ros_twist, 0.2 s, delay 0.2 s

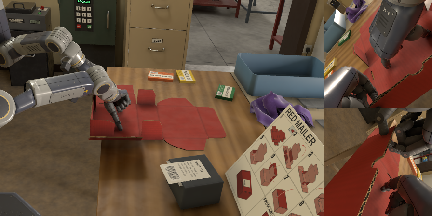R 565 -6 12, 39 0 -92, 2 100 1, 73, tips 14 -14 122, 15 106 123, 7 43 74, -10 41 66, -21 39 60. L 473 86 49, 0 14 -99, -100 -3 0, 0, tips 18 -35 105, 19 -53 108, 6 -44 66, -10 -40 59, -21 -40 53. Base. Camera 550 -1104 675, 12 86 -49, 99 -9 9

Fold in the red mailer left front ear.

right_twist: {linear: {x: 0.000, y: 0.000, z: 0.000}, angular: {x: 0.00, y: 0.00, z: 0.00}}
right_gripper: {position: 0.059}
right_thumb: {thumb_x: 0.000, thumb_y: 0.000, thumb_z: 0.000}
right_index: {index_x: 0.000, index_y: 0.000, index_z: 0.000}
right_middle: {middle_x: 0.000, middle_y: 0.000, middle_z: 0.000}
right_ring: {ring_x: 0.000, ring_y: 0.000, ring_z: 0.000}
right_little: {little_x: 0.000, little_y: 0.000, little_z: 0.000}
left_twist: {linear: {x: -0.007, y: -0.018, z: 0.000}, angular: {x: 0.00, y: 0.00, z: 0.00}}
left_gripper: {position: 0.000}
left_thumb: {thumb_x: 0.000, thumb_y: 0.003, thumb_z: 0.005}
left_index: {index_x: -0.002, index_y: -0.002, index_z: 0.005}
left_middle: {middle_x: 0.000, middle_y: 0.000, middle_z: 0.007}
left_ring: {ring_x: 0.004, ring_y: 0.005, ring_z: 0.014}
left_little: {little_x: -0.001, little_y: 0.002, little_z: 0.009}
cmd_vel: {linear: {x: 0.000, y: 0.000}, angular: {z: 0.00}}
